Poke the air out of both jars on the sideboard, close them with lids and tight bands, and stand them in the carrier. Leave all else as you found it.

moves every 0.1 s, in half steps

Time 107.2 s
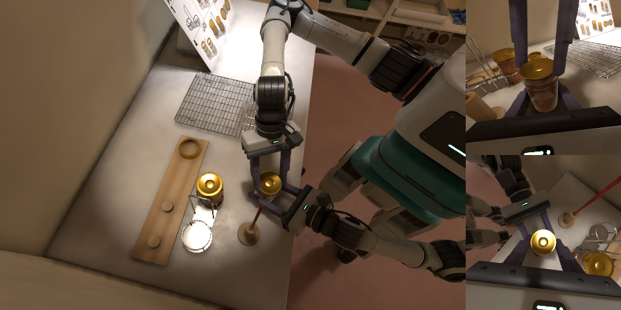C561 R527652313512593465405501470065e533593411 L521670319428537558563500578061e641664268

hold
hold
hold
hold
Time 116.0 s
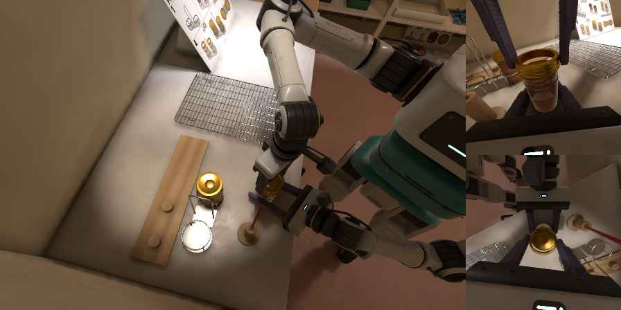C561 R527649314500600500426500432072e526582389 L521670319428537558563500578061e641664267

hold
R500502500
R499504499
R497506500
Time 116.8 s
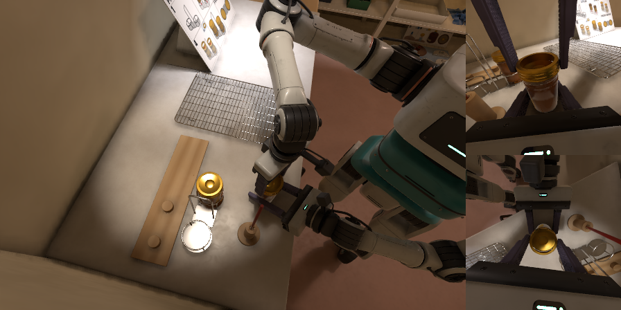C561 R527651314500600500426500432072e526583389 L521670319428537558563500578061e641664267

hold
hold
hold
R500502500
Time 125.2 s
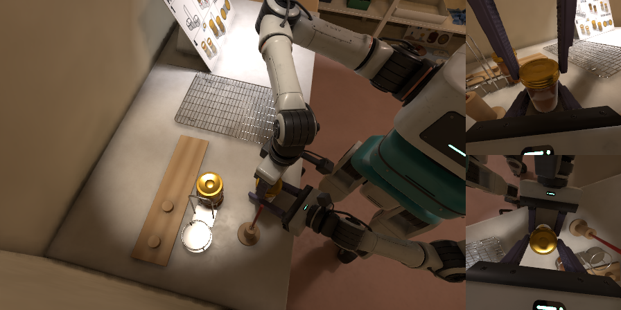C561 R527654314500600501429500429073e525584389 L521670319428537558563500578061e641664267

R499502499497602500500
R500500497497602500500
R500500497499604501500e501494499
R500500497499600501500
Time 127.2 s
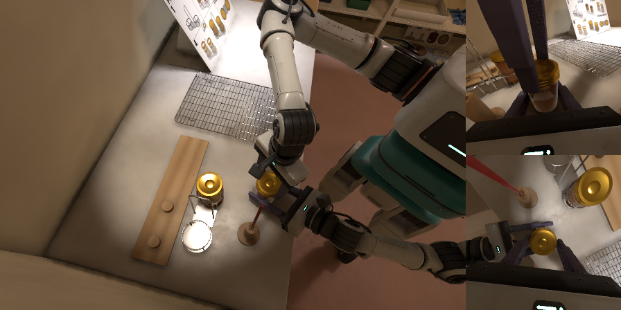C561 R527654314500600500444500583072e526581389 L522670319430538560565500576061e641663267

L496500498500492500531
hold
hold
hold
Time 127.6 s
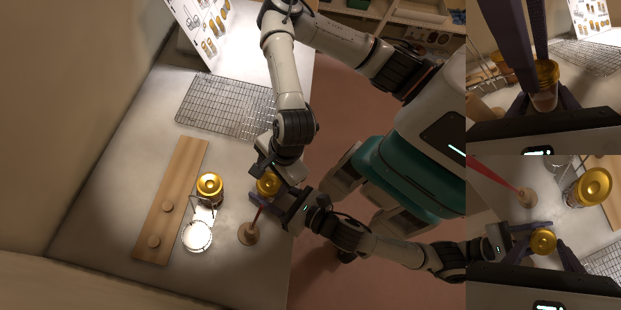C561 R527654314500600500444500583072e526581389 L521670319429537560564500577067e641663267

hold
hold
R500494500 L504500496
R501484501 L514496489
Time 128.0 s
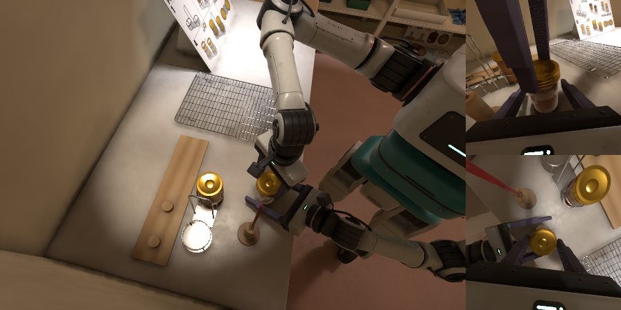C561 R527654314500600500446500584072e526581389 L521670319428537558563500578092e642664267

R500462500500500500500 L531490474
R499440499 L548484460e539516474
R493422496500498500500e509470497 L560480452e548516469
R485414492500496503500e509466495 L561478448e549514465
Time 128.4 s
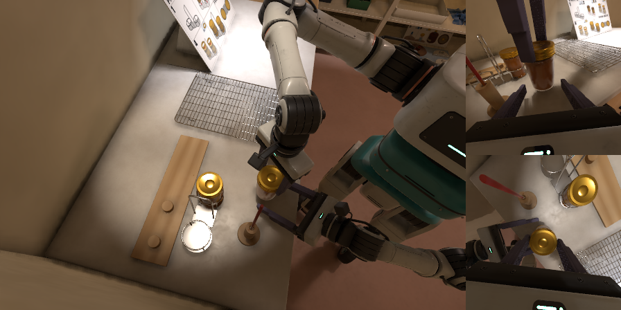C561 R526643314500600500446500584072e527577389 L531666311427538558562500578092e650667262

R475414491497496506500e509470492 L552482456500502500500
R465416489497494506500e507474493 L538488470
R458418487496492507500e507472488 L520494484
R455422484496492507500 L507498493
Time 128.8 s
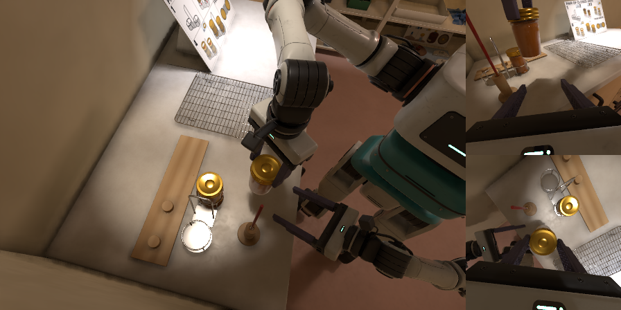C561 R519625311496600497442500582072e529571387 L539664304428538558563500578092e657668257

R453428479496492507500
R449436471496492507500
R443448466496492507500
R442458461496492507500
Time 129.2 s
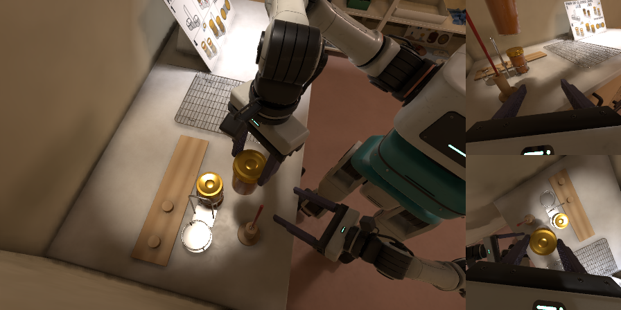C561 R508611306493600494437500578072e530566379 L539664304428538558563500578092e657668257

R441466457494492505500
R439472456494492505500
R449480463496492507500
R467488473
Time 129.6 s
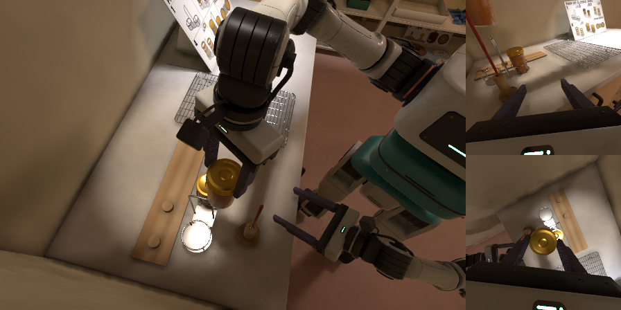C561 R496605297490599490432500574072e530564368 L539664304428538558563500578092e657668257

R482492487498498504500
R492494494
hold
hold
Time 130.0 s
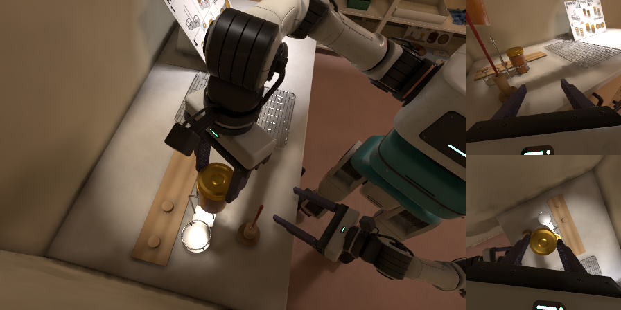C561 R493605295488599490432500573072e530564366 L539664304428538558563500578092e657668257

hold
hold
hold
hold
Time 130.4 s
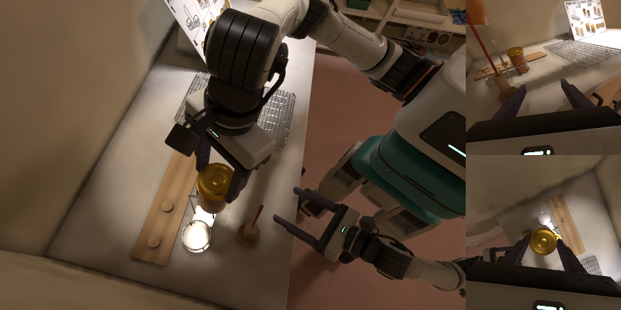C561 R493605295488599490432500573072e530564366 L539664304428538558563500578092e657668257

hold
hold
hold
R497498494
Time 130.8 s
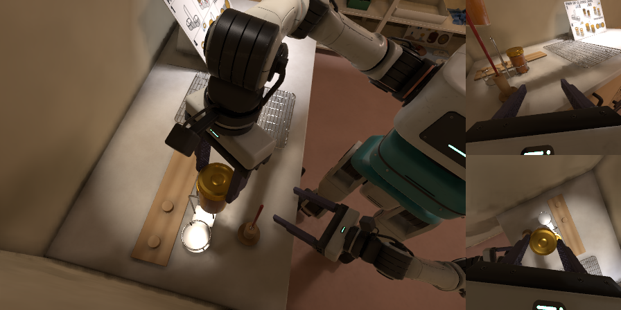C561 R493605295488599490432500573072e530564366 L539664304428538558563500578092e657668257

R491500487
R481502474
R473502462
R469504458
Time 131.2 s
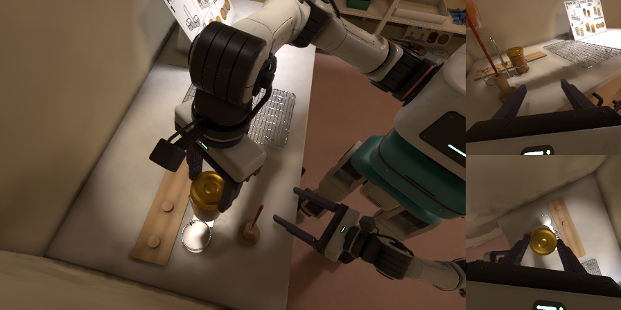C561 R489605289489599490432500573072e531564358 L539664304428538558563500578092e657668257

R469512461
R473526471501500499500
R477540481503500497500
R482556492504500496500
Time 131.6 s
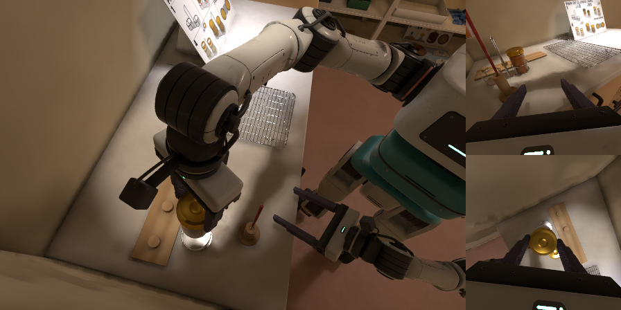C561 R483612283491599491432500573072e532568346 L539664304428538558563500578092e657668257

R486564500506500495500
R489566502506500495500
R490564501506500495500
R492562500506500495500
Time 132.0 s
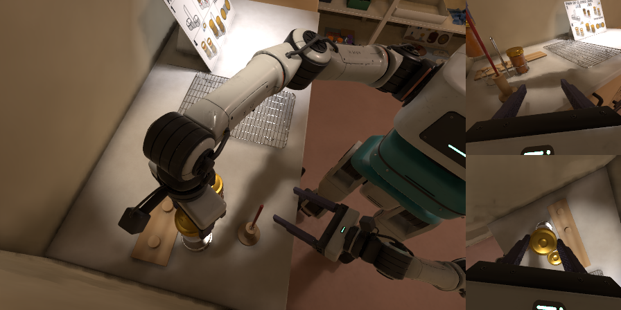C561 R480626283495600495432500573072e530575342 L539664304428538558563500578092e657668257

R493558498506500495500
R496554498504500496500
R497550500504500496500
R499548501
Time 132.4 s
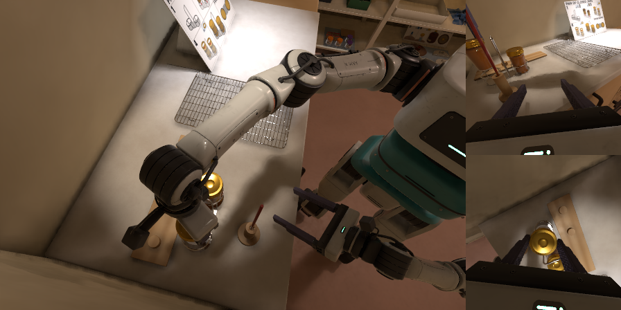C561 R479639282499600499432500573072e530582338 L539664304428538558563500578092e657668257

R500548500501500499500
R500544500
R500538500
R501528501
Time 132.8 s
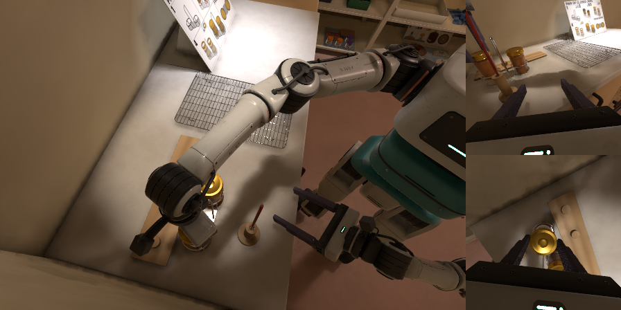C561 R479650282500600500432500573072e529587339 L539664304428538558563500578092e657668257

R501520501
R500512500
R501506499
R501500499
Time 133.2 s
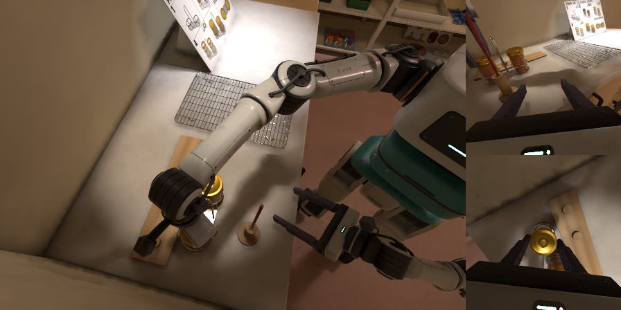C561 R479653282500600500432500573072e528588339 L539664304428538558563500578092e657668257

hold
hold
hold
hold
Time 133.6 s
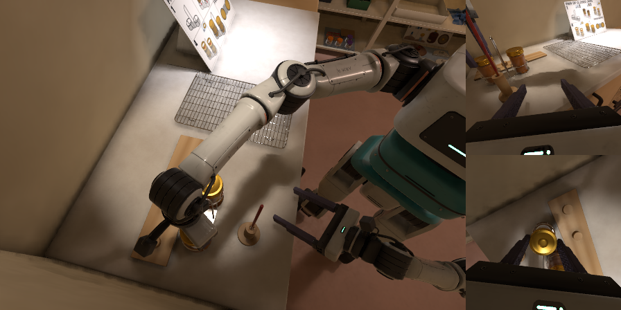C561 R479653282500600500432500573072e528588339 L539664304428538558563500578092e657668257

hold
hold
R500500500500500500518
hold
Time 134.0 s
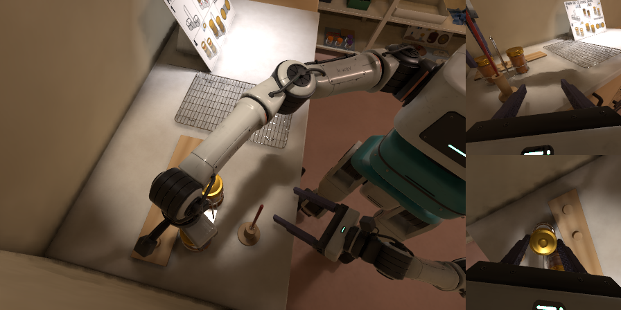C561 R479653282500600500432500573072e528588339 L539664304428538558563500578092e657668257

hold
hold
hold
hold
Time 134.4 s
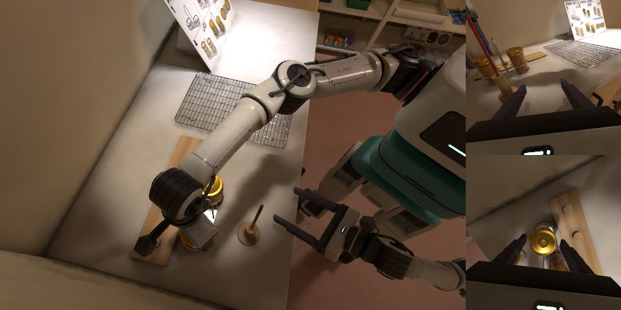C561 R479653282500600500432500573090e528588339 L539664304428538558563500578092e657668257

R500494500
R500484500
R500462500499500501500e505474506
R500440500496500504500
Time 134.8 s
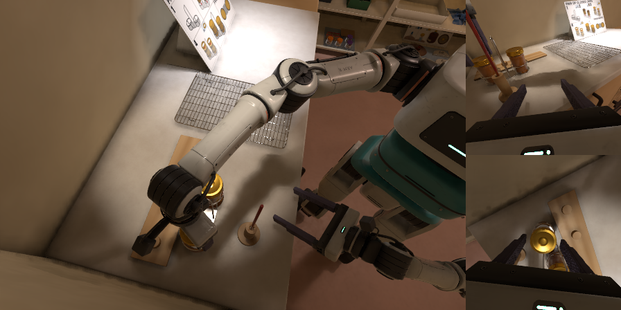C561 R479649282499600499432500573090e528586339 L539664304428538558563500578092e657668257

R500420500494500508500
R501412501493500510500
R504410507488500511520
R508414517485502514500
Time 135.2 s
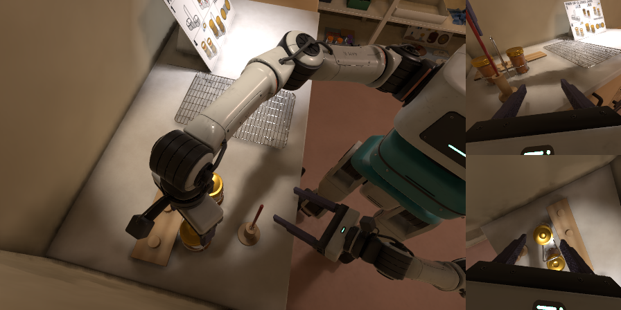C561 R479631282492599493431500573090e528576348 L539664304428537558563500578092e657668257

R512424533487504515500
R518436549488504514500
R521448560488506511500
R523456569488508511500
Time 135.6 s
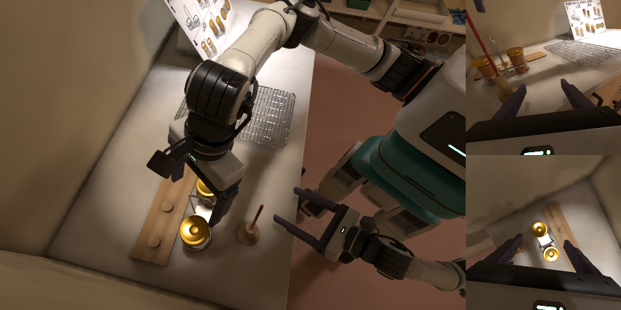C561 R483616292480597483434500575110e527569369 L540664304428537558563500578092e657668257

R519466561491506508500
R513478540496504504500
R508490520499502501500
R503496509
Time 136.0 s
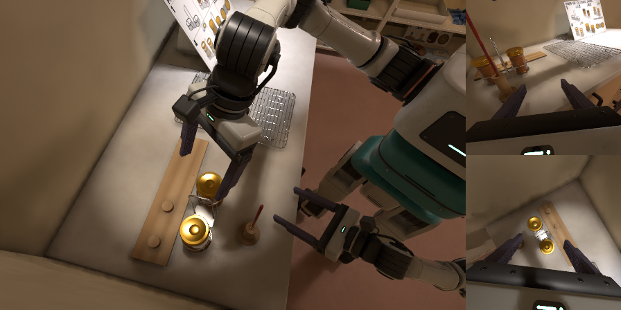C561 R486611302475594479437500578110e529570383 L539664304428538558563500578092e657668257

R501498504
hold
hold
hold
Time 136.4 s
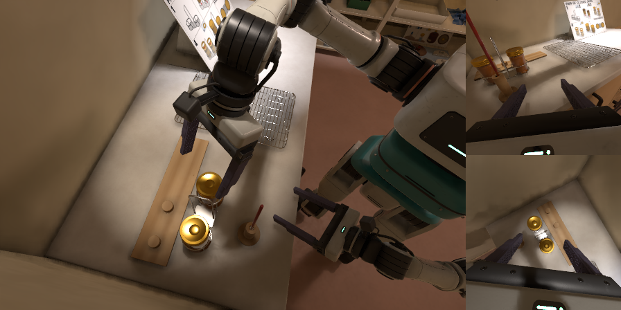C561 R486610302475595479437500578110e529570383 L539664304428538558563500578092e657668257

hold
hold
hold
hold
